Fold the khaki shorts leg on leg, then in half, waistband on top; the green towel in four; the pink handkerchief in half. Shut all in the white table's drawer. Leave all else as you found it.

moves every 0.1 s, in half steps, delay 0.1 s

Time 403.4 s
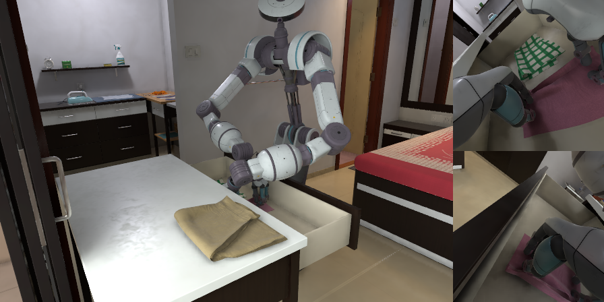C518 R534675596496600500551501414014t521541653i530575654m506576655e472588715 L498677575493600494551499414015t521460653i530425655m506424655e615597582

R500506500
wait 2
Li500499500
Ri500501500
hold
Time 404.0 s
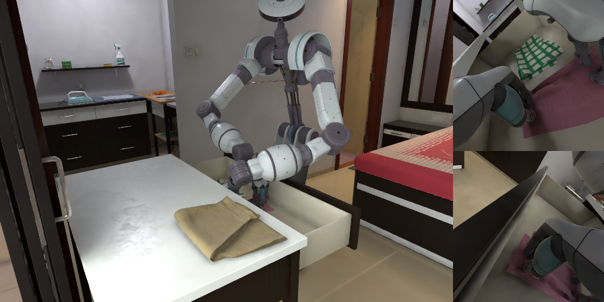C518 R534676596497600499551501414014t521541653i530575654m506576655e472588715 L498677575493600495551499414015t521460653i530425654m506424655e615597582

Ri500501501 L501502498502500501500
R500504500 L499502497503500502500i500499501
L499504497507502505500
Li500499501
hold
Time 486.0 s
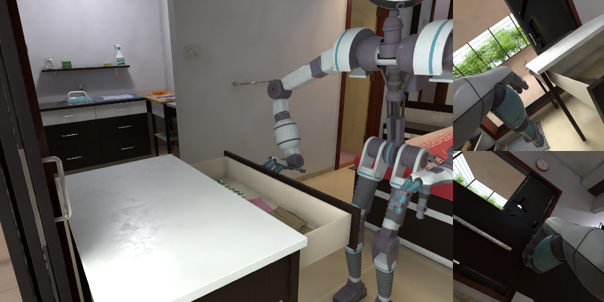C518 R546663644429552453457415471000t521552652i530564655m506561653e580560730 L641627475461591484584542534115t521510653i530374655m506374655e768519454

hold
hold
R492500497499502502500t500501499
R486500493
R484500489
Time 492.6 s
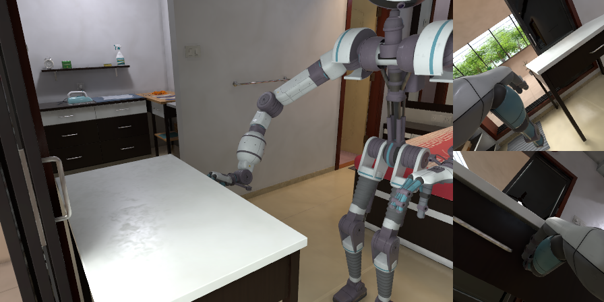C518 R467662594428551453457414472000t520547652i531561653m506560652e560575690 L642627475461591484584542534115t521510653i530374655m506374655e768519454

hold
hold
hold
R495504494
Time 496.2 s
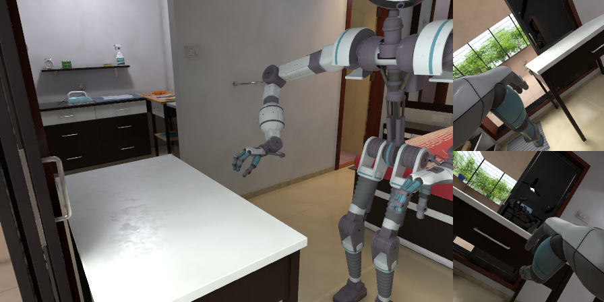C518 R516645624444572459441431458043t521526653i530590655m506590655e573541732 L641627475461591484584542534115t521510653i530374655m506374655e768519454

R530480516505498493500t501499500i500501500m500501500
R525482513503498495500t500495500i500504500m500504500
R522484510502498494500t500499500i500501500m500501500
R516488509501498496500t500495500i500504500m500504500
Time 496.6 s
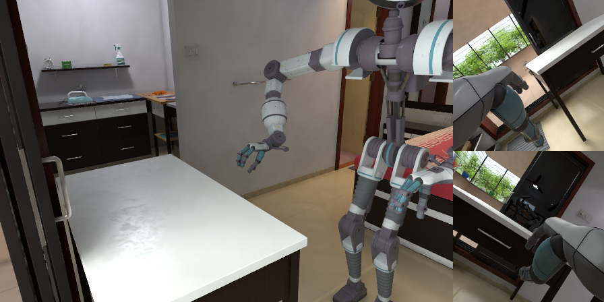C518 R522641627447575461439434456049t521523653i530593655m506593655e575535736 L641627475461591484584542534115t521510653i530374655m506374655e768519454

R513490506502498497500t500499500i500501500m500501500
R508494506t500496500i500504500m500504500
R505496503t500493500i500506500m500506500
Rt500490500i500509500m500509500
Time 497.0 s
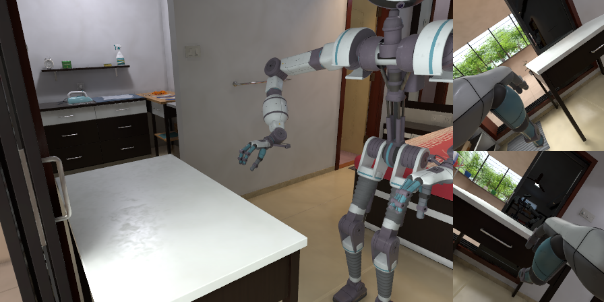C518 R524639629449577462438436454056t521520653i530596655m506597655e577531738 L641627475461591484584542534115t521510653i530374655m506374655e768519454

Rt500489500i500511500m500511500
Rt500489500i500511500m500511500
Rt500488500i500511500m500511500
Rt500488500i500511500m500511500
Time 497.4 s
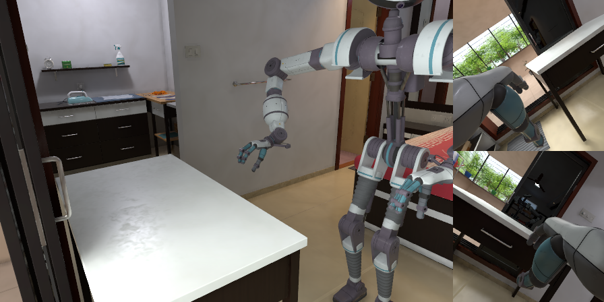C518 R525640629449577462438436454081t521507653i530609655m505609655e577531738 L641627475461591484584542534115t521510653i530374655m506374655e768519454

Rt500488500i500511500m500511500
Rt500489500i499509500m500511500
Rt501489499i499507500m500511500
Ri500508499m500509500
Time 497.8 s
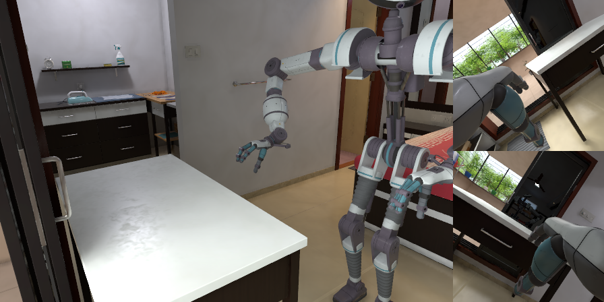C518 R525640629449577462438436454111t521492653i530623655m505623655e577531738 L641627475461591484584542534115t521510653i530374655m506374655e768519454

hold
hold
Rt500499500
hold
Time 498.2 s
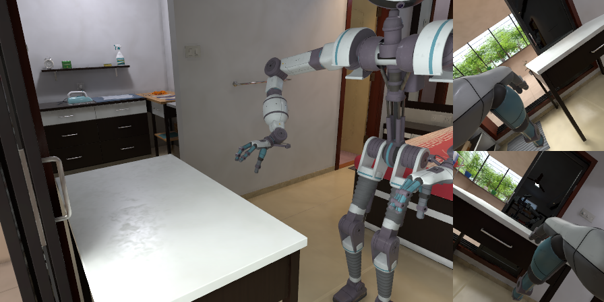C518 R524639629449577462438436454119t522487652i530629654m505630655e577531738 L641627475461591484584542534115t521510653i530374655m506374655e768519454

hold
hold
hold
hold
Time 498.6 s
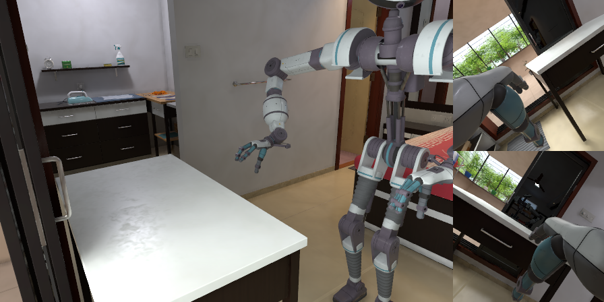C518 R524640629449577462438436454119t522486652i530628654m505630655e577531738 L641627475461591484584542534115t521510653i530374655m506374655e768519454

hold
hold
hold
hold
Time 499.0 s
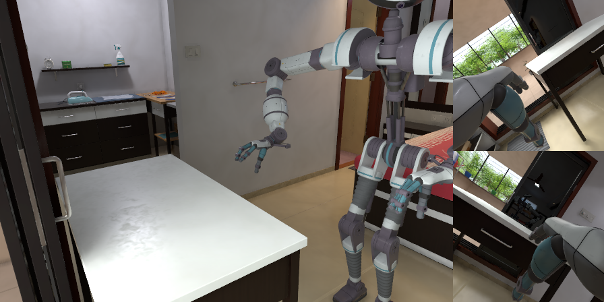C518 R524640629449577462438436454119t522486652i530628654m505630655e577531738 L641627475461591484584542534115t521510653i530374655m506374655e768519454

done
